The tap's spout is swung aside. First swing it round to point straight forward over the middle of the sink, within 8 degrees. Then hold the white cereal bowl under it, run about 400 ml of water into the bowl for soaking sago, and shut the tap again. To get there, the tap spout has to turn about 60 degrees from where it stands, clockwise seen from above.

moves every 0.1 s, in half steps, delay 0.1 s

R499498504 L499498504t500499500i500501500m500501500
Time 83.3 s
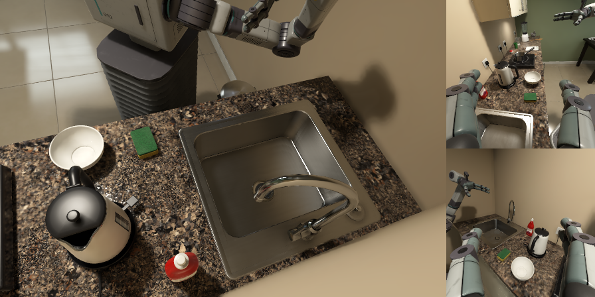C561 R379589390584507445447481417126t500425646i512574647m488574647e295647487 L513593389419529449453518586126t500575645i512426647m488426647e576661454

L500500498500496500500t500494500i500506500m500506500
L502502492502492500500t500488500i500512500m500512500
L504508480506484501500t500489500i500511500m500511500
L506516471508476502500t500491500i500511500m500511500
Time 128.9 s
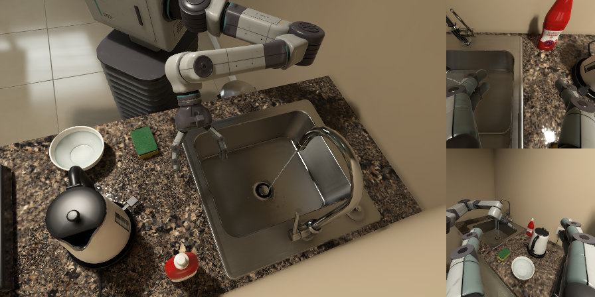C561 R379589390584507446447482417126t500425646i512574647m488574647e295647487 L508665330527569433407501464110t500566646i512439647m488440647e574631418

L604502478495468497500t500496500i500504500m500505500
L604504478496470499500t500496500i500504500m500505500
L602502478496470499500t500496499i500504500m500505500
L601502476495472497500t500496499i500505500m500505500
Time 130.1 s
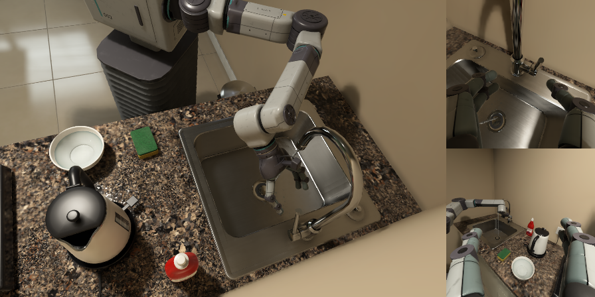C561 R379589390584507446447482417126t500425646i512574647m488574647e295647487 L566671309555565447430500428078t500551646i512455647m488457647e576629424

L505496497t500496500i500505500m500505500
Lt500496500i500505500m500505500
Lt500496500i500505500m500505500
Lt500496500i500505500m500505500
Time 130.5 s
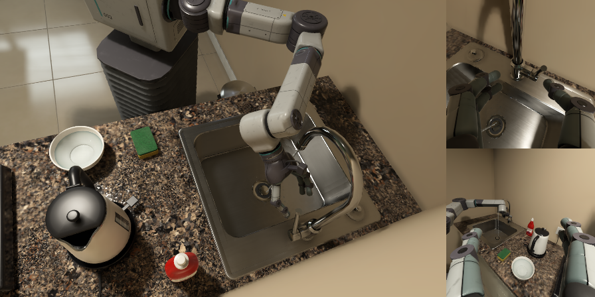C561 R379589390584507446447481417126t500425646i512574647m488574647e295647487 L567671307555565447430500428067t500546646i512461647m488463647e576629424

L499496504t500495500i500505500m500505500
L499496506t500495500i500505500m500505500
L497494505t500495500i500505500m500505500
Lt500495500i500505500m500505500
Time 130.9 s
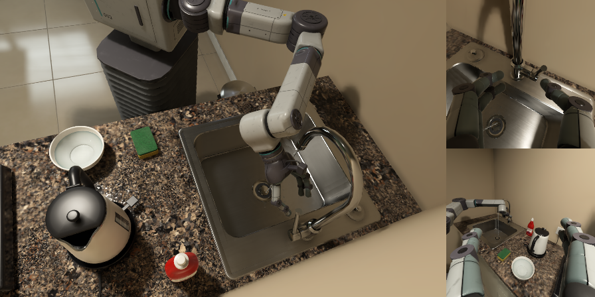C561 R379589390584507446447482417126t500425646i512574647m488574647e295647487 L567671308555565447430500428056t500540646i512466647m488468647e576629424

Lt500495500i500505500m500505500
Lt500495500i500505500m500505500
Lt500495500i500505500m500505500
Lt500495500i500505500m500505500
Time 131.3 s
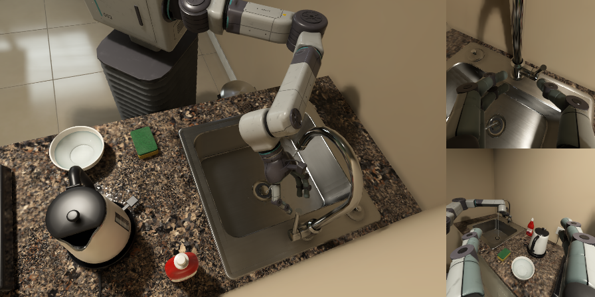C561 R379589390584507446447482417126t500425646i512574647m488574647e295647487 L567671308555565447430500428044t500534646i512472647m488474647e576629424

Lt500495500i500505500m500505500
Lt500495500i500505500m500505500
Lt500495500i500505500m500505500
Lt500495500i500505500m500505500
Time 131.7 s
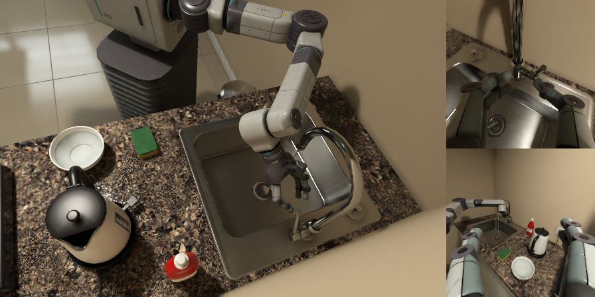C561 R379589390584507446447482417126t500425646i512574647m488574647e295647487 L567671308555565447430500428032t500528646i512478647m488480647e576629424

Lt500495500i500505500m500505500
Lt500495500i500505500m500505500
Lt500495500i500505500m500505500
Lt500495500i500505500m500505500
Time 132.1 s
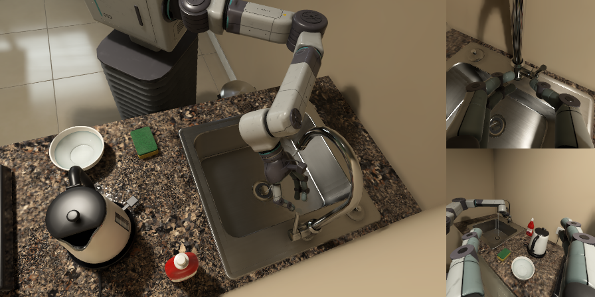C561 R379589390584507446447482417126t500425646i512574647m488574647e295647487 L567671308555565447430500428020t500522646i512484647m488486647e576629424

Lt500495500i500505500m500505500
L500496502t500495500i500506500m500505500
L503496495t500495500i500506500m500506500
L506496483t500495500i500506500
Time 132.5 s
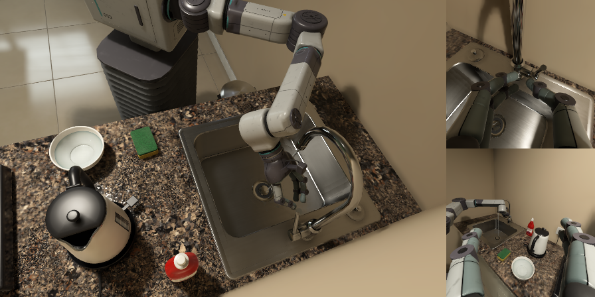C561 R379589390584507446447482417126t500425646i512574647m488574647e295647487 L567671308555565447430500428008t500516646i512490647m488492647e576629424

L509496475t500495500i500505500
L509496473t500495500
L509496473t500495500
L512494472498498498500t500495500
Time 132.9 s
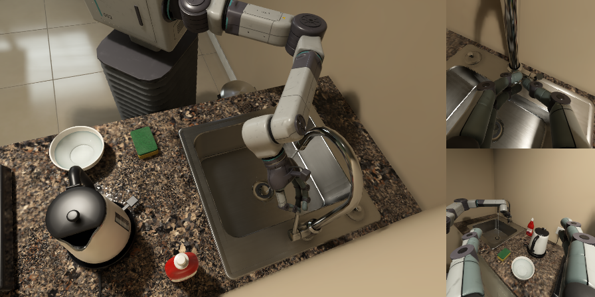C561 R379589390584507445447482417126t500425646i512574647m488574647e295647487 L569671302555565447430500428000t500509645i512495647m488495647e575631420

L514494470t500496498i500504498m500505498
L515496468t500489494i500510495m500511495
L512498472t500487493i500512494m500512494
L511498474t500493496i500508496m500507496
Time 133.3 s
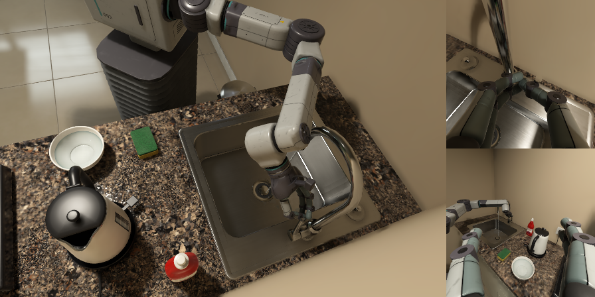C561 R379589390584507445447481417126t500425646i512574647m488574647e295647487 L571671296556564447431500428000t500504644i512498646m488498646e573632415

L509498484t500500501i500502499m500502499
Lt500502501i500501500m500501500
Li500501500m500501500
Lt500502500
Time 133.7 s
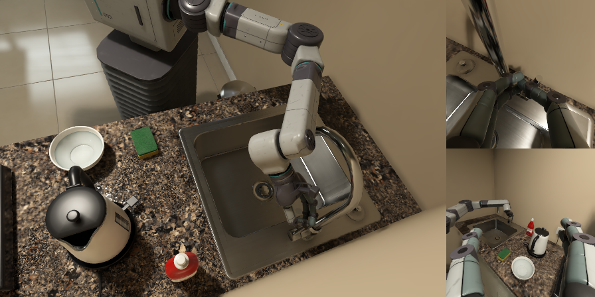C561 R379589390584507446447481417126t500425646i512574647m488574647e295647487 L572671294555564447431500428000t500504644i512496647m488496646e572633414

hold
Li500502499
L503498495
L504496491
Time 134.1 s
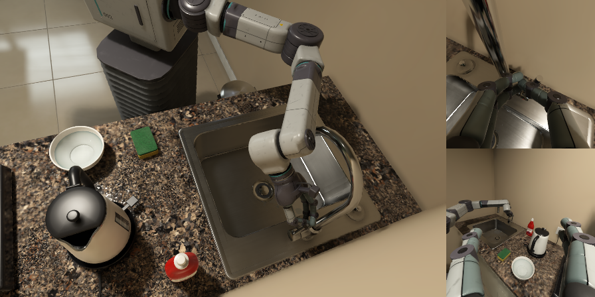C561 R379589390584507446447481417126t500425646i512574647m488574647e295647487 L572671294555564447431500428000t500504643i512496647m488496647e572633413

L504496491
hold
L506496491
hold
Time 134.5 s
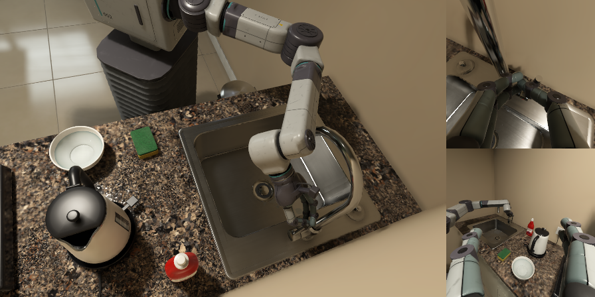C561 R378589391584507446447481417126t500425646i512574647m488574647e295647486 L572671293555564447430500428000t500503643i512496647m488496647e572633413

L506496493i500502499m500502499
L501496504t500510503i500495501m500494501
L494496521t500525504i500484501m500484501
L476494548500498502500t500529503i500471501m500473501
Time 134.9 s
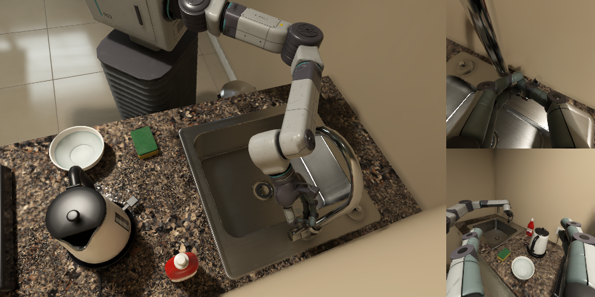C561 R379589390584507445447482417126t500425646i512574647m488574647e295647486 L572671294556564446430500428000t500506644i512493647m488493647e573632415

L459490569502500502500t500530501i500477499m500472499
L435476570503504505500t500525500i500480499m500480499
L419462559505508505500t500510499i500489499
L406452542507510506500t500502500e498508491
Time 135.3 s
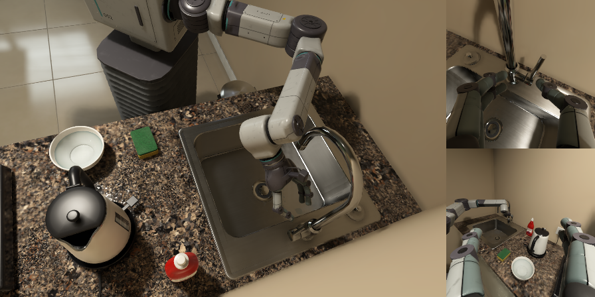C561 R379589390584507445447481417126t500425646i512574647m488574647e295647487 L562668306553565446429499429058t500540646i512466647m488464647e575629421

L404452531509510506500t500498500
L403450527509510508500
L405450526507510506500
L407452526507510506500
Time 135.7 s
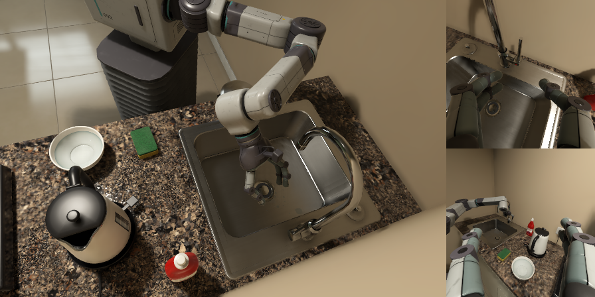C561 R379589390584507446447482417126t500425646i512574647m488574647e295647486 L543659312546571446424500435060t500540646i512462647m488462647e573631416

L416456524505510505500
L435464519505508505500
L454474515504506503500
L476486509
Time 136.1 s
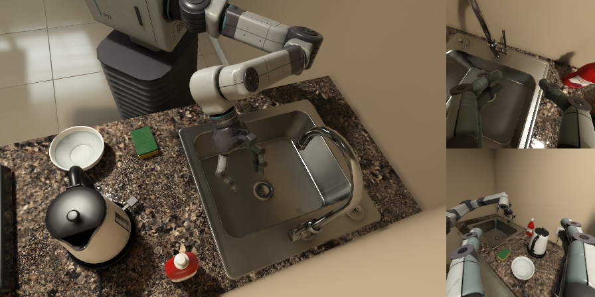C561 R379589390584507446447482417126t500425646i512574647m488574647e295647487 L527652316540574446420500440060t500539646i512462647m488462647e570633409

hold
hold
hold
hold
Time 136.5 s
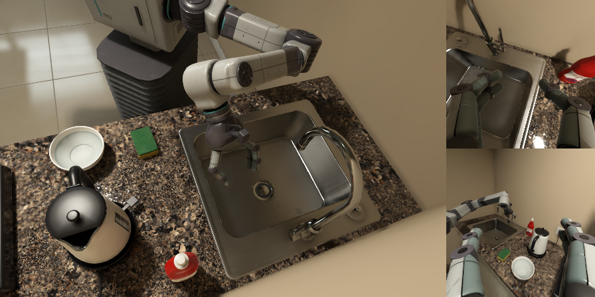C561 R379589390584507446447482417126t500425646i512574647m488574647e295647487 L525651317540574446420500440060t500539646i512462647m488462647e570633409

hold
hold
L500498502
hold
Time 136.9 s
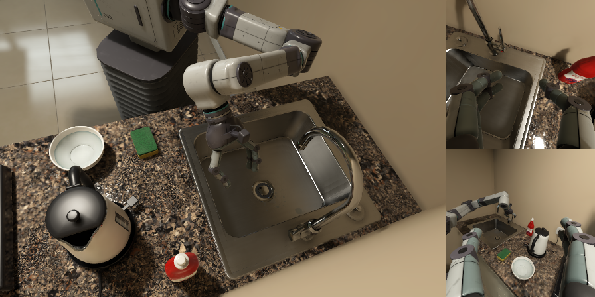C561 R379589390584507445447482417126t500425646i512574647m488574647e295647487 L525651316540574446420500440060t500539646i512462647m488462647e570633409

hold
L500496502
hold
hold
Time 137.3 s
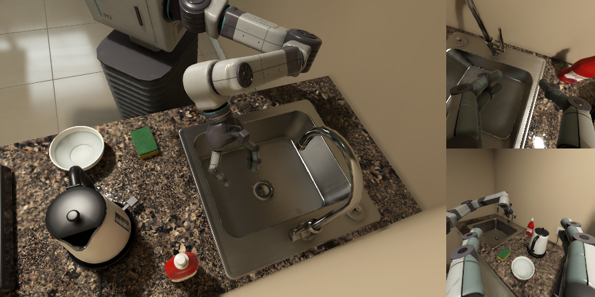C561 R379589390584507446447482417126t500425646i512574647m488574647e295647487 L525651316540574446420500440060t500539646i512462647m488462647e570633408

hold
hold
hold
hold
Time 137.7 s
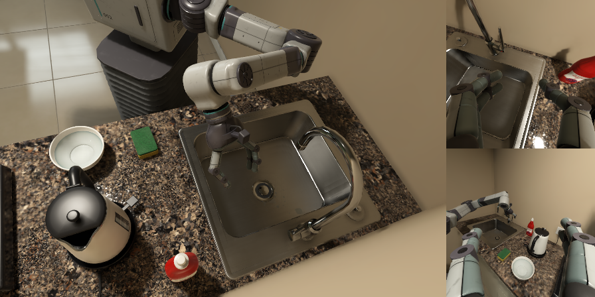C561 R379589390584507446447482417126t500425646i512574647m488574647e295647487 L525651316540574446420500440060t500539646i512462647m488462647e570633408

hold
hold
hold
hold
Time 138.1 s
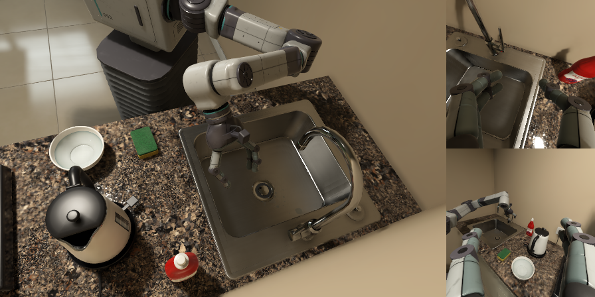C561 R379589390584507446447482417126t500425646i512574647m488574647e295647487 L525651316540574446420500440060t500539646i512462647m488462647e570633408

hold
hold
hold
hold
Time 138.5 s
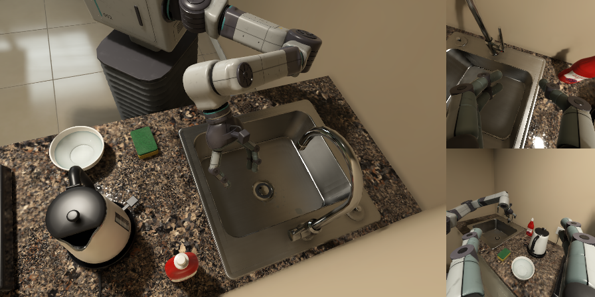C561 R379589390584507446447482417126t500425646i512574647m488574647e295647487 L525651316540574446420500440060t500539646i512462647m488462647e570633408

done
